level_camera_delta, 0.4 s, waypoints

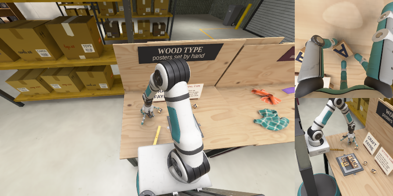R 7 809 481, 0 100 0, -73 0 69, 66, tips 0 -41 146, 111 -36 131, 24 33 147, -24 33 146, -112 -36 130. Base. Camera 835, 0 77 64, 100 0 0

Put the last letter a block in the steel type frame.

R500500500500500500486t500508500i502499498m495493500r505494500l498500498 B500500500
